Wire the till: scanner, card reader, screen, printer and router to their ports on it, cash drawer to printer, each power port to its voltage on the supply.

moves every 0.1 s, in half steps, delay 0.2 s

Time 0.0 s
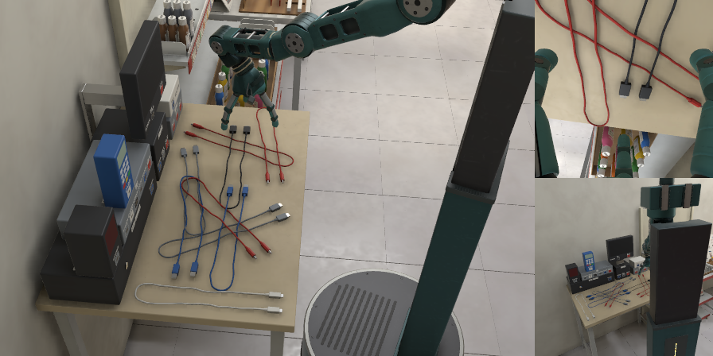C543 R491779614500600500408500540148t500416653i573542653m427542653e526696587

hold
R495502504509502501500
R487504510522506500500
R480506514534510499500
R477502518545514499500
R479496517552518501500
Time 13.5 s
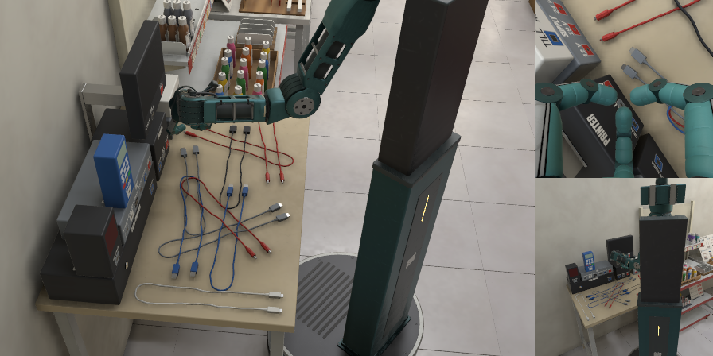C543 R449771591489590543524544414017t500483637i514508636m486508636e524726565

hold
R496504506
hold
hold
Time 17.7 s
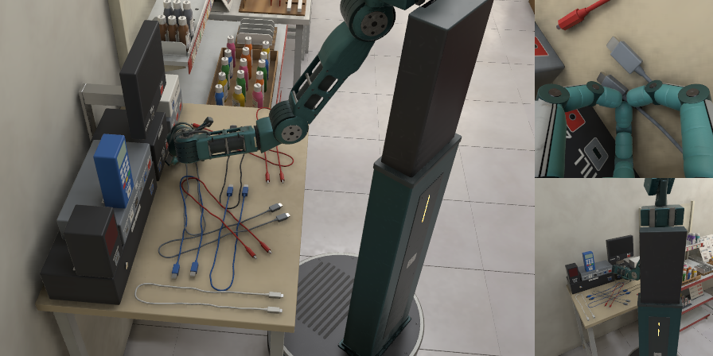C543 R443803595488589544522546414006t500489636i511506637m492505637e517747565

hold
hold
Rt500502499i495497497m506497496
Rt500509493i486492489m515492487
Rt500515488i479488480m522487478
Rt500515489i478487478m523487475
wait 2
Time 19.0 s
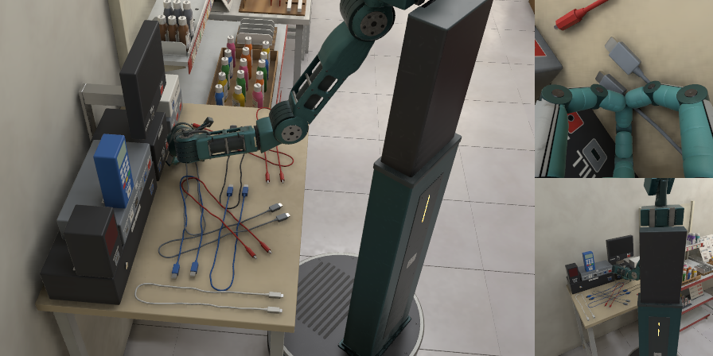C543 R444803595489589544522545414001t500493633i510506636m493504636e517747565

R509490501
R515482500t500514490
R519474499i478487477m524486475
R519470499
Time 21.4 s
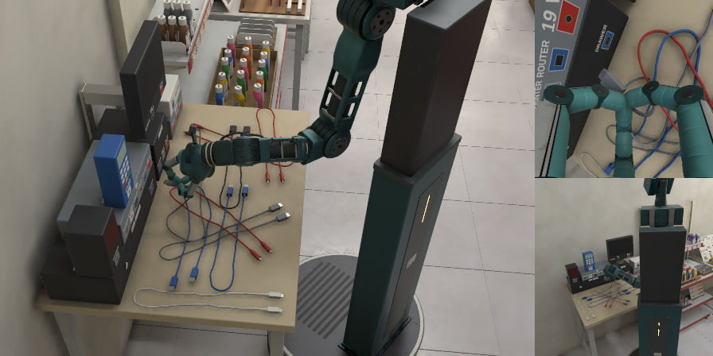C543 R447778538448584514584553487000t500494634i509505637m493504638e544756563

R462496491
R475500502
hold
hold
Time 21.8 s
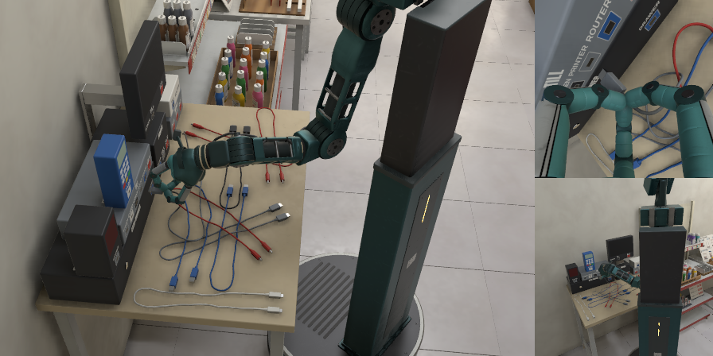C543 R439775530443582506582558500000t500494634i509505637m493504638e541755561

hold
hold
R494500502503500503500
R490498502506498504500
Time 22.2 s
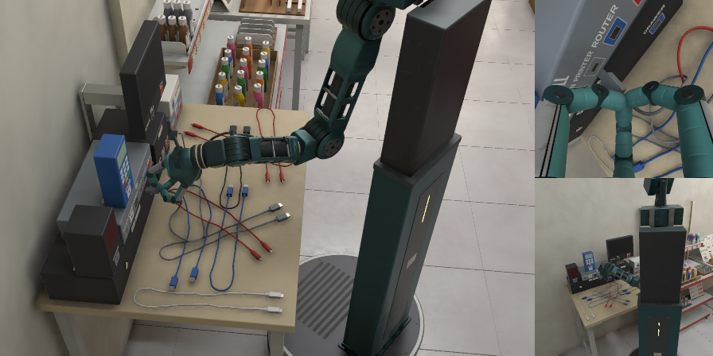C543 R438774530442582505582558500000t500494634i509505637m493504638e540755560

R489498500
R492498501
R494500500
R494500500
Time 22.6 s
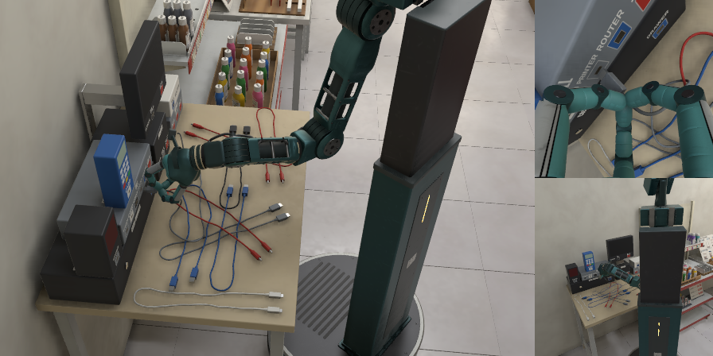C543 R437774530441580507581559502000t500494634i509505637m493504638e539755560

R494500500
R494498500
hold
hold
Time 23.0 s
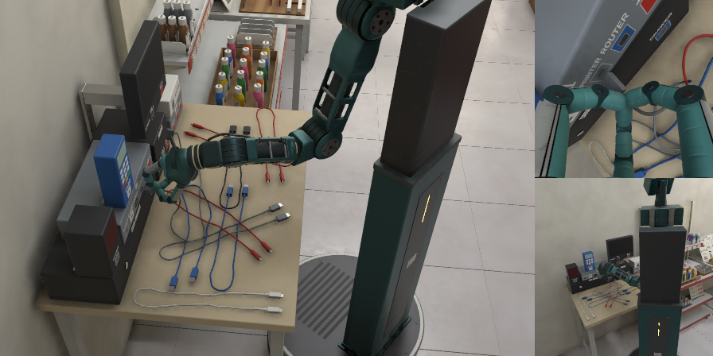C543 R435774530441580507581559502000t500494634i509505637m493504638e538754560

hold
R494500502501502508500
R496500501500504515500
R498500501499506520500
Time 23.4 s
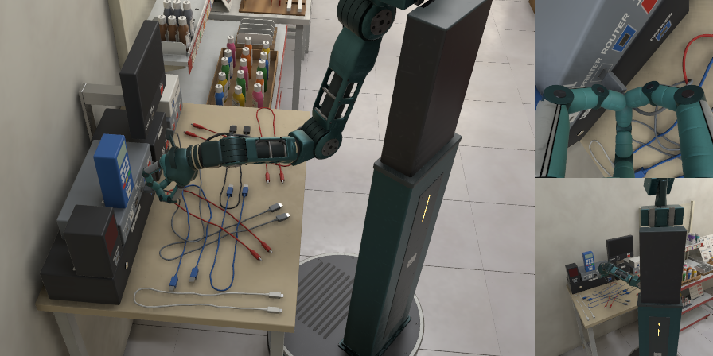C543 R435774530441580507581559502000t500494634i509505637m493504638e538754560

R498498501499506520500
R498500501499506520500
R496500500499504518500
R494500500501502513500
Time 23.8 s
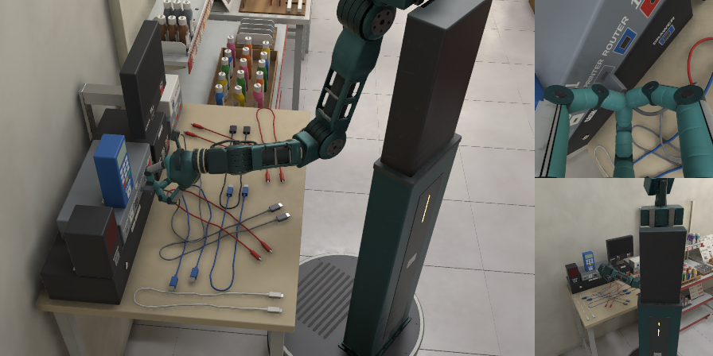C543 R435774530432573509573568500000t500494634i508505637m493504638e541755561

R491500499
R486500501
R481500501
R477500503
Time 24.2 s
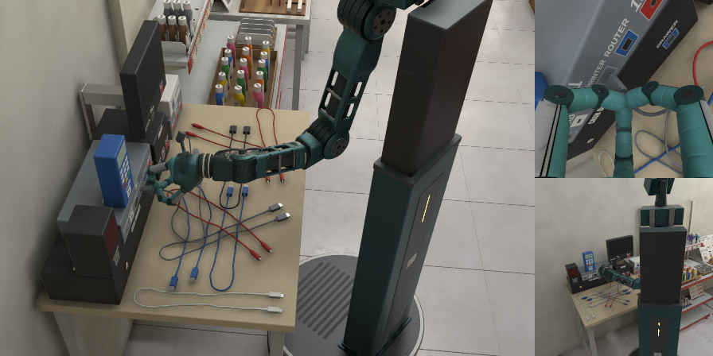C543 R435773530426567511567574499000t500494634i508505637m493504637e543756561

R471498503
R468500502
R468500502
R473498502t500515487
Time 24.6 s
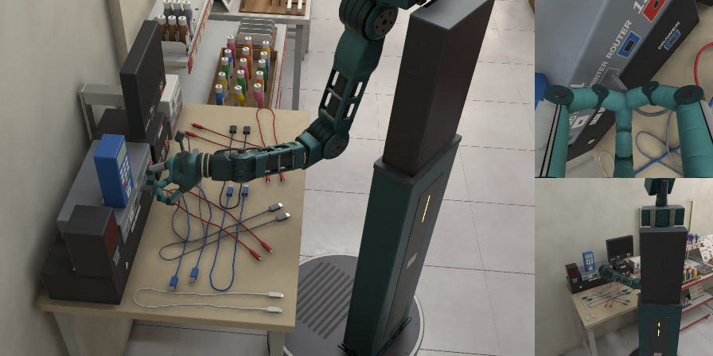C543 R434773531427567511567574499000t500494634i508505637m492504637e542755561

hold
hold
R475496503
R484498502
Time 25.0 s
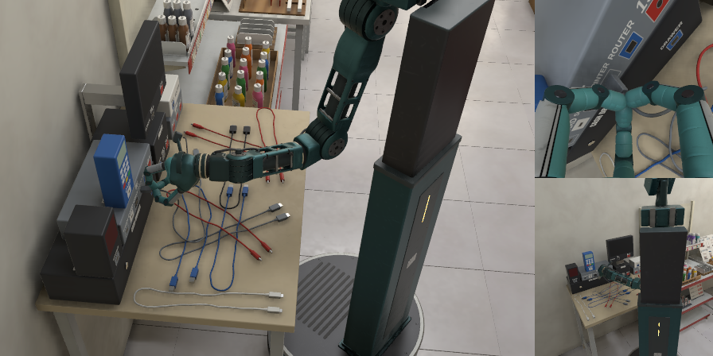C543 R433774530427567511568574499000t500494634i509505637m492505637e541755560

R493500503
R499502503
R503502501
hold
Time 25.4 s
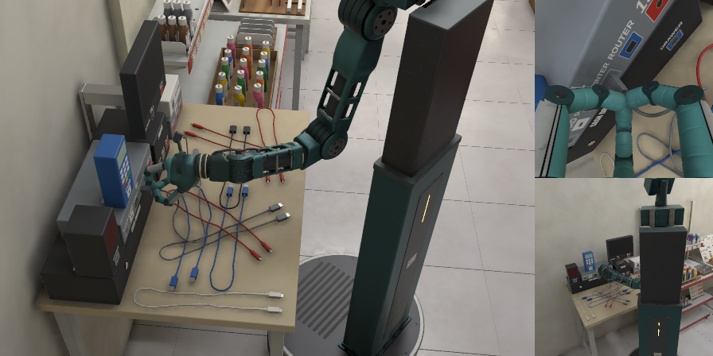C543 R433774530426567511567574499000t500494634i509505637m492505638e541755561

R501500502i476486475
hold
hold
Rt500513488i479488477m524486475
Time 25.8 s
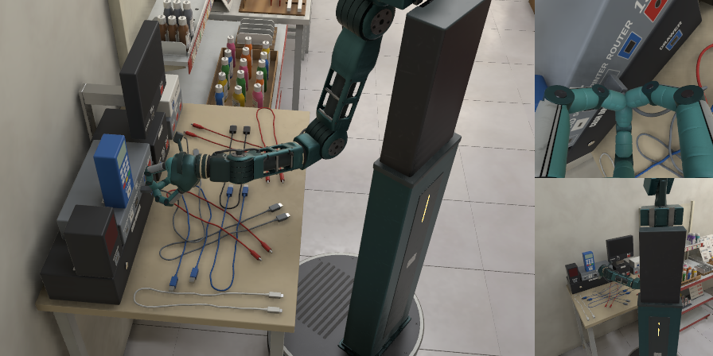C543 R433774531426567511567574498000t500494635i508505637m492504638e542755561

Rt500504495i489494488m513493487
Rt500492500i502501496m498501496
Rt500488502i508504499m492505499
Ri509505500m490506499
Rm492505501
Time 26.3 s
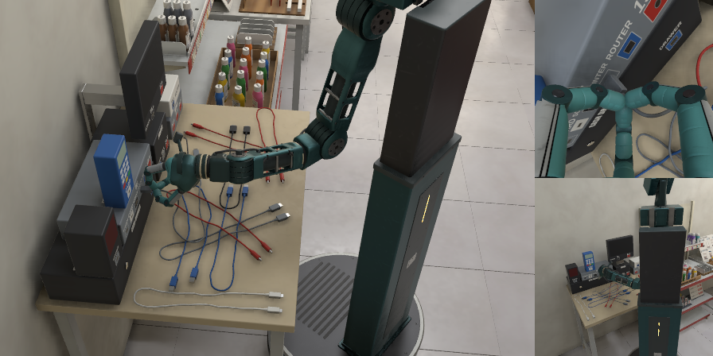C543 R433774531426567511567574498003t500490634i509505635m492505636e542755561

R502500499t500498500i503502501m497502501
Ri500500501m500500501
hold
R502500499
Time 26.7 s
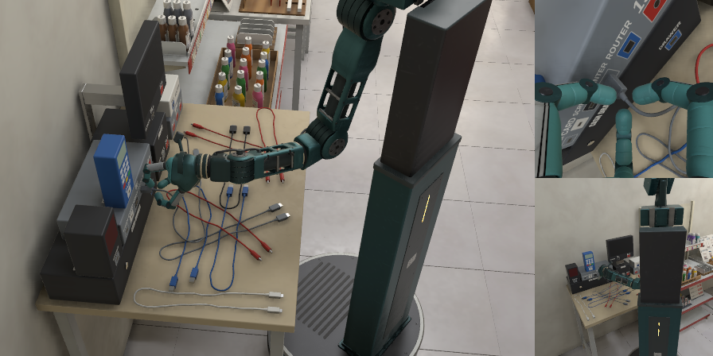C543 R434774531426567511567574498021t500482636i517510636m483510636e542755561

hold
R504498500
R506494500
R508492499
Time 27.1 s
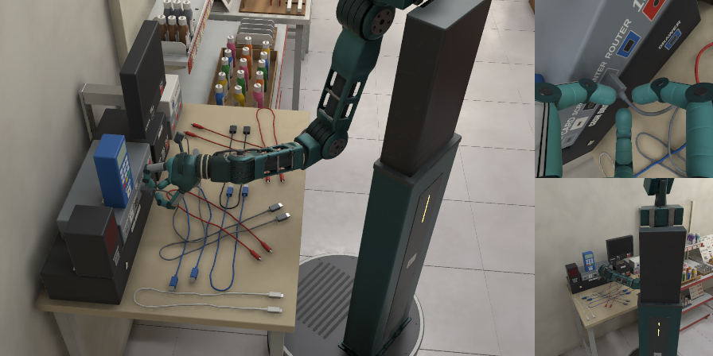C543 R434774530426567511567574498020t500482636i516509637m484509637e542756561

R514484499
R525472497
R532466498493502499500t500501500i498499499m502499499
R531468503482506499500t500505498i493496496m507496496
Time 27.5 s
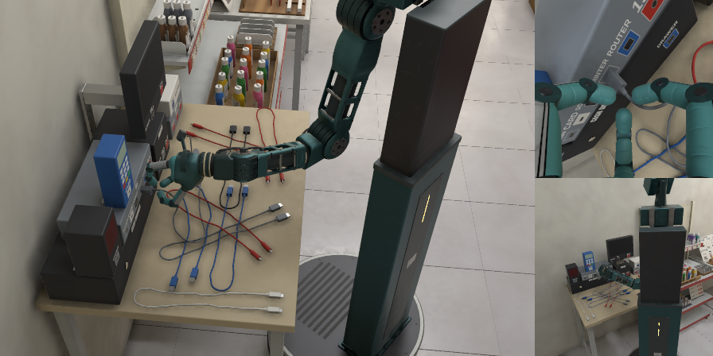C543 R436771530426567511567574498020t500482636i516509637m484509637e543756561

R526474507469512497500t500502499i497498498m503498498
R522480513457516496500t500500501i501500501m500500501
R522484517448520493500
R521488520441524491500t500499501m498501502
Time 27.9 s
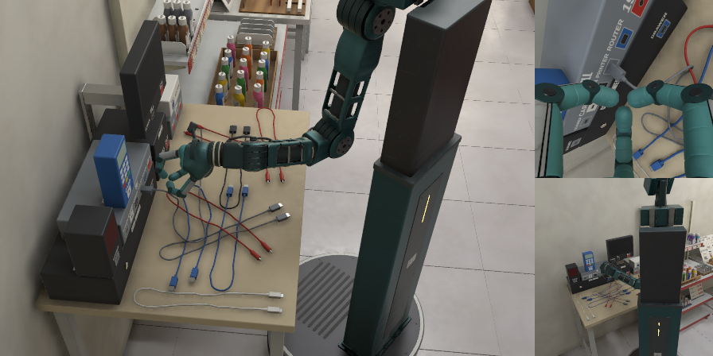C543 R442765530428569504567572483012t500485635i512507635m488507634e546756563

R520492522435528494500
R517496526431532493500
R517502527427534495500
R516504530427536495500
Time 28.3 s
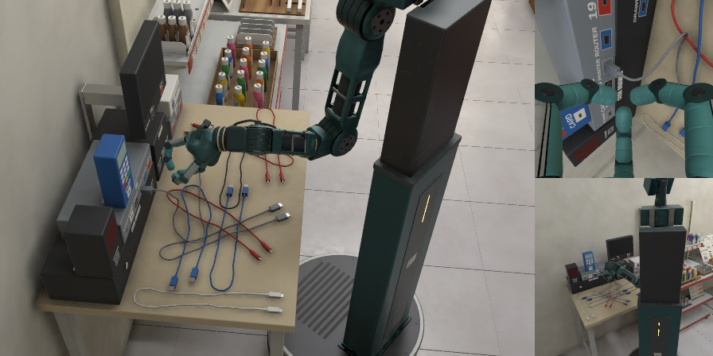C543 R447763534429569486563553443016t500483636i514508637m486508637e549757566

R515508533427540495500
R513510533429542496500
R513512533430544498500
R514514535430546498500
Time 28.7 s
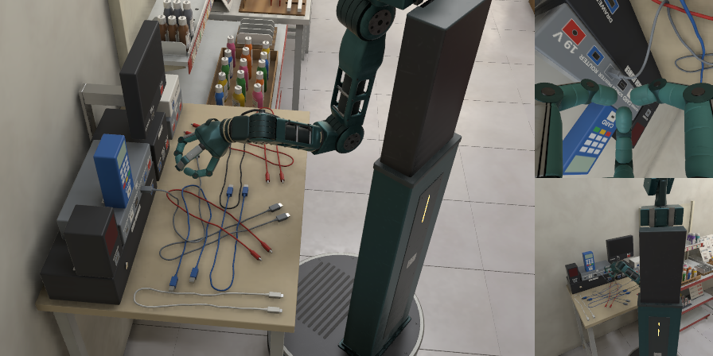C543 R450764540425560471544512411016t500483636i514508637m486508637e554758570

R514516535431548500500
R512518536433550499500
R510518537435552500500
R511520539436554502500
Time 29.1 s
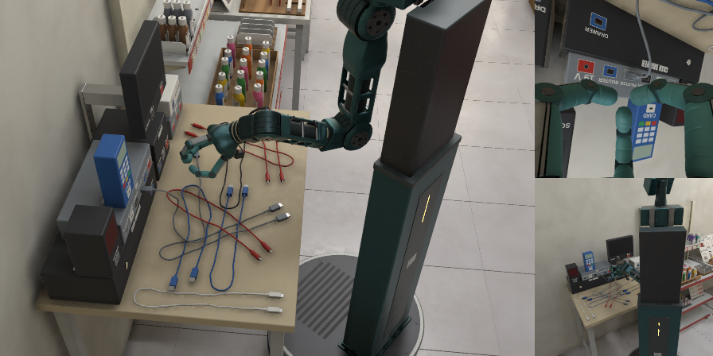C543 R453767547415544471514465407016t500483636i514508637m486508637e560758573

R511522539436556502500
R511524539436558502500
R509522538439558503500
R509524538441558504500
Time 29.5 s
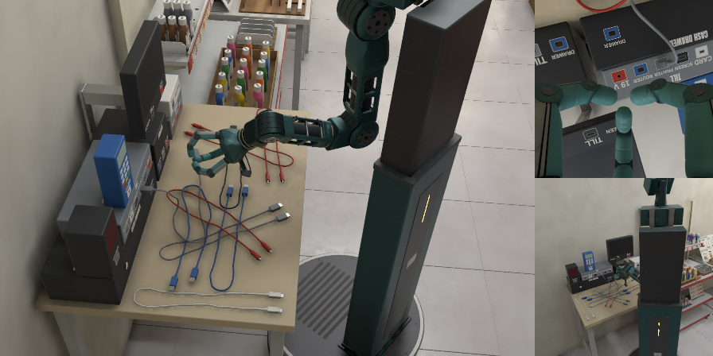C543 R455771555406533488483427434016t500483636i514508637m486508637e564758575

R509524538442560506500
R509524538442562506500
R509524538444562505500
R508524536446564504500
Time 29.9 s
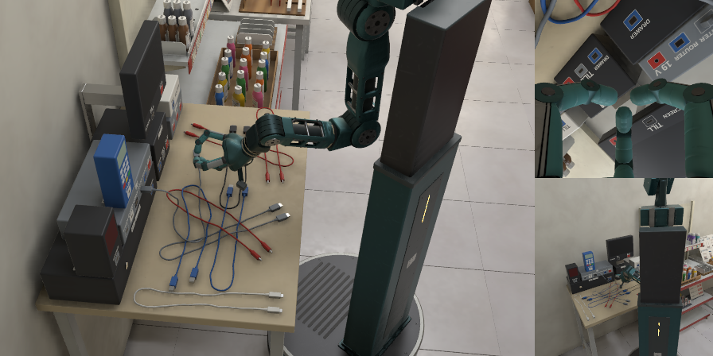C543 R457776564406529515468407480016t500483636i514508637m486508637e565758575

R505524535447564506500
R505522535447564506500
R504522533447566506500
R504522531448566506500
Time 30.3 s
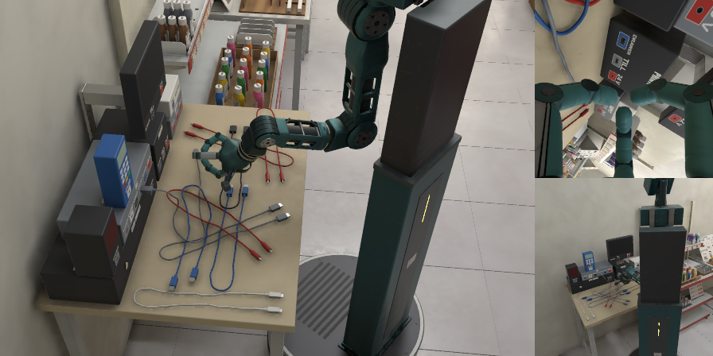C543 R459781572418537543475408531016t500483636i514508637m486508637e563758574

R503522529449568507500
R501520530451568507500
R501518530451568507500
R500516528451568507500
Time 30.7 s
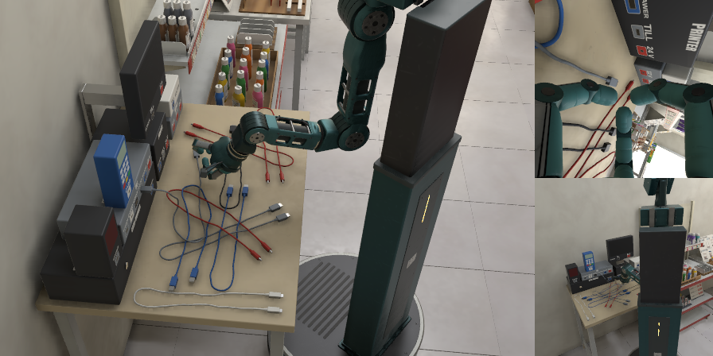C543 R460786579441553561504426567016t500483636i514508637m486508637e558758572

R499516524453566506500
R496512523453564506500
R494510522457560504500
R493510520460554503500
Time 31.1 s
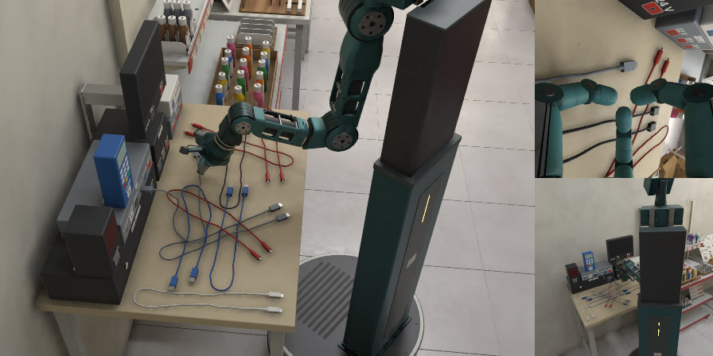C543 R461790584468572562542453577016t500483636i514508637m486508637e551758571

R494506513472540500500
R499504507487520501500
hold
hold
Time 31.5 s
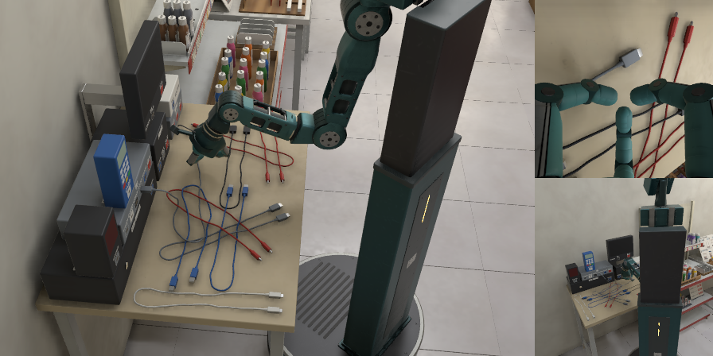C543 R460792587486585550568472568016t500483636i514508637m486508637e544757572

hold
R495500504491510499500
R490502508485522500500
R490502508487518499500
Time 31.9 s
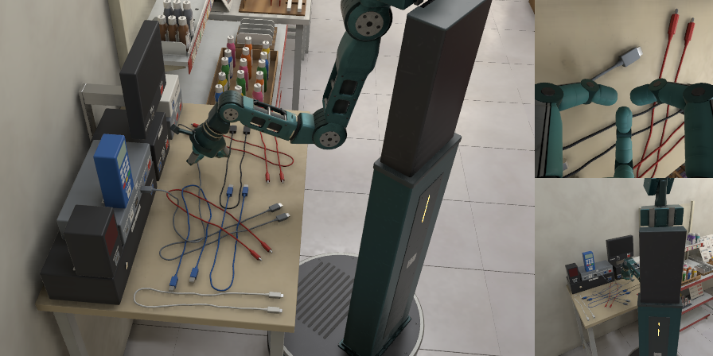C543 R461792587486585550569472567016t500483636i514508637m486508637e544757572

hold
hold
hold
hold
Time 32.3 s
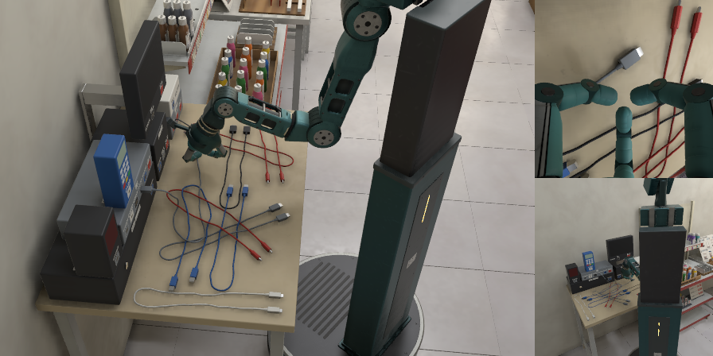C543 R459793588491589544575477562016t500483636i514508637m486508637e541756573

R483514516500502500500
R469530530
R469540530500502500500
R480540519
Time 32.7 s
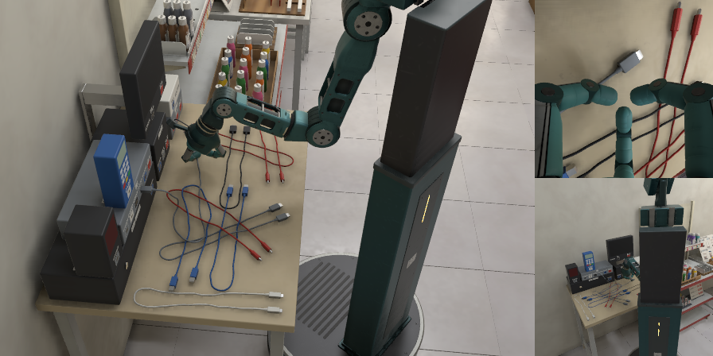C543 R457794590491589545576477561016t500483636i514508637m486508637e540756573

R490536508
R499530503501500502500
R502524499
R502516499
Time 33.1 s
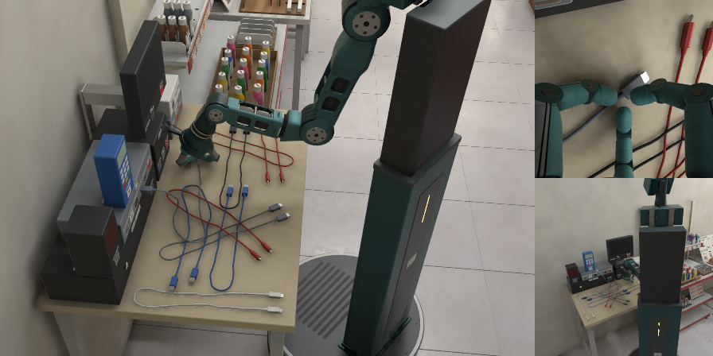C543 R453802594492589545576477561016t500483636i514508637m486508637e537755574

R502514499
R500514500t500504501i495497500m503498501
hold
Rt500504501
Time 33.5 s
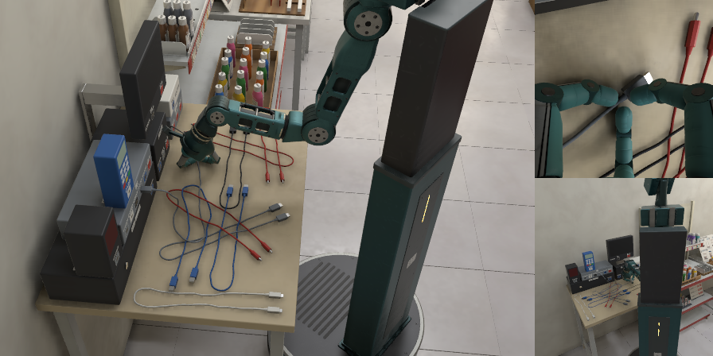C543 R454804594491589545576477561015t500484636i514508637m487508635e537755574

Rt500504500i496497500m504498500
Rt500505500m504498500
Rt500505500i496498501m504498500
Rt500499500m499500500
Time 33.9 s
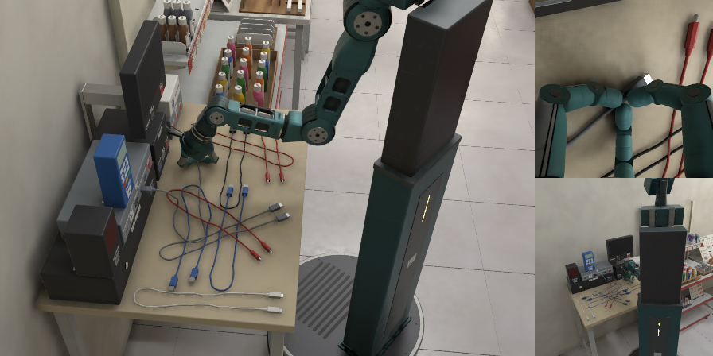C543 R453803594491589545576477561006t500490637i511507635m491505636e537755574

hold
Ri496498501
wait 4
Ri501500501
Rt500507495i492495495m509495493
Rt500514489i484491487m517490484
Rt500518485i478488480m522487477
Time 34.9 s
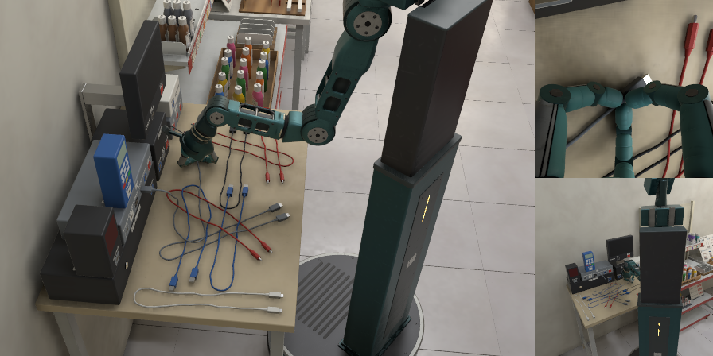C543 R453803594490589545576477560006t500489637i510506635m490506636e537755574

Ri482490484
Rm522487478
R502510499
R502508499t500518485i482490483
R502506499
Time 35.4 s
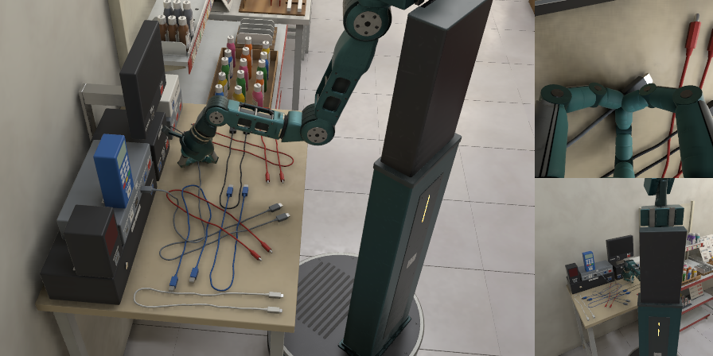C543 R453804594491589545576477561000t500491636i505503633m492505636e537755574

R502504499
R502500499
R508492499
R514484499t500519484m523487476
